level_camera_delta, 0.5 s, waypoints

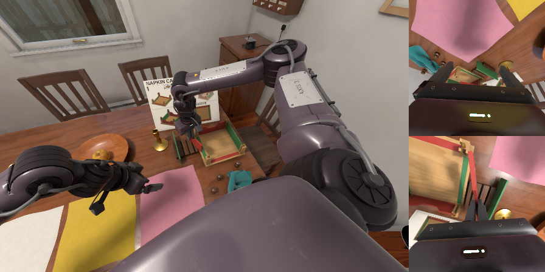R -70 536 411, 0 100 0, -77 0 -64, 5. L -206 490 187, 24 91 35, -83 0 56, 110. Base. Head -33 52. Camera 674, 0 79 61, 100 0 0

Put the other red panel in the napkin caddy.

R588500477499433500495 L500500500 B500500500
